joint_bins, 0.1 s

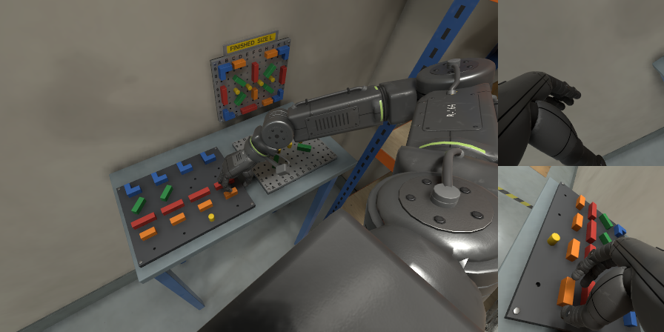R joints 71 77 -100 121 88 -33 -28, 393 -233 948, 1 0 -100, 44 90 0, 30, tips 12 18 105, 20 60 105, 5 60 105, -8 34 56, -18 33 50. L joints 143 61 -128 129 81 -67 67, 460 220 1209, 0 0 -100, -100 0 0, 81, tips 13 10 103, 18 -89 104, 3 -90 105, -11 -90 102, -24 -88 86. Torso joints 818. Base. Head -38 53. Camera 111 -47 1480, 47 -37 -80, -62 -78 0

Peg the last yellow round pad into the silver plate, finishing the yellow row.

127 119 128 130 120 126 134 94 128 128 128 128 128 128 128 128 128 128 128 128 128 128 128 128 128 128 128 128 128 128 255 128 128 128 128 128 128 128 128 128 128 128 128 128 128 128 128 128 128 128 128 128
